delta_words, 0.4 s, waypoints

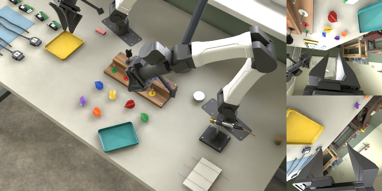R -243 1243 1234, -38 60 -71, 46 -54 -70, 75. L 8 1234 950, -73 65 20, -33 -9 -94, 26. Camera 1371, 3 80 60, 100 -4 0

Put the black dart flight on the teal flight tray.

L right 22 down 12 away 156 cw 17 tipright 6
